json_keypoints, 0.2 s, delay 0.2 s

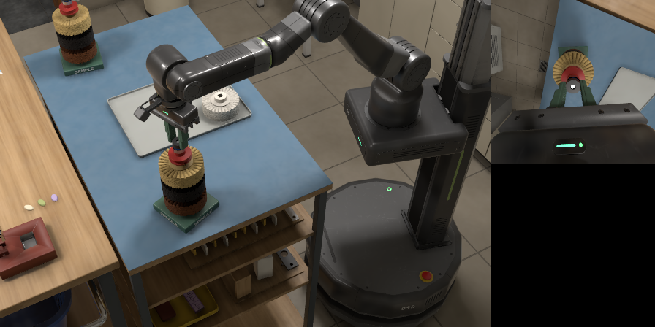R 700 232 257, 0 0 -100, 64 -77 0, 27. Base. Camera 730 1383 1428, -11 -66 -74, -98 18 -2
{"arm": {"points": [700.4, 231.3, 377.4, 685.3, 249.7, 257.5, 715.4, 213.8, 257.3]}, "base": [0.0, 0.0, 0.000]}

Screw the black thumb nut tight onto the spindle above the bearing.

{"arm": {"points": [701.0, 230.6, 377.4, 681.3, 254.8, 257.5, 720.4, 206.8, 257.4]}, "base": [-0.1, 0.0, 0.000]}
